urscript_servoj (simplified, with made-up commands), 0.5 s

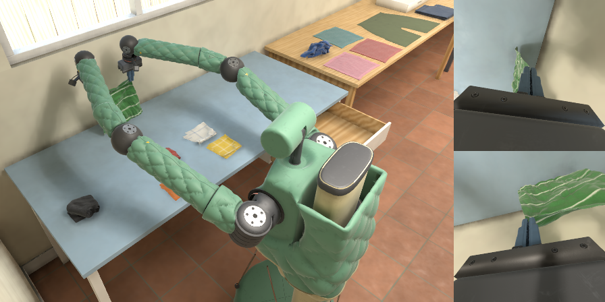R joints 112 10 -106 43 -76 86 -141, 1080 -85 1076, 25 -3 -97, 13 99 0, 2. L joints 109 12 -101 36 102 -86 -74, 1109 139 1078, 26 -3 -96, 96 -13 27, 2. Torso joints 460. Base. Camera -353 895 2031, 48 -58 -66, -78 -63 -1
right: servoj([1.9584, 0.1822, -1.8444, 0.7536, -1.3351, 1.5015, -2.4660])
right: rq_move(250)
left: servoj([1.9104, 0.2021, -1.7558, 0.6298, 1.7762, -1.5034, -1.2861])
left: rq_move(251)
set_torso([0.460])
set_base([0.000, 0.000, 0.0000])

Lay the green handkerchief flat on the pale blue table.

right: servoj([1.9594, 0.3080, -1.8599, 1.0691, -1.3625, 1.4359, -2.2830])
right: rq_move(242)
left: servoj([1.9177, 0.3942, -1.7924, 1.0405, 1.7437, -1.3894, -1.0770])
left: rq_move(255)
set_base([0.000, 0.000, -0.0002])
